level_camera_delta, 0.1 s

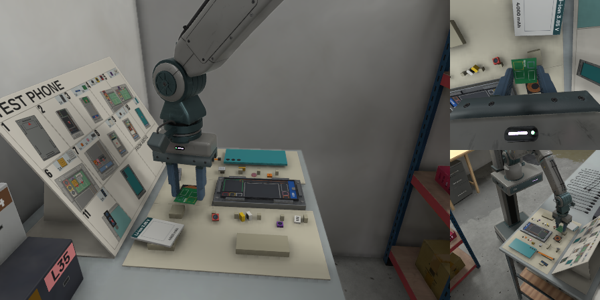R -76 339 512, 0 100 0, -97 0 24, 42. Camera 390, 0 44 90, 100 1 0

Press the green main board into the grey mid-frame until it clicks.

R536496529499493501496
